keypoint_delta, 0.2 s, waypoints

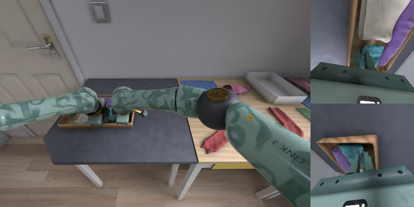R -158 460 412, -24 88 42, 2 43 -90, 14. L -243 466 408, 0 91 41, -1 -41 91, 14. Base. Head 0 42. Camera 501, 0 67 74, 100 0 0

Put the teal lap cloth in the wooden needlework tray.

R502494498 L500494498500499499500499499 B500500500
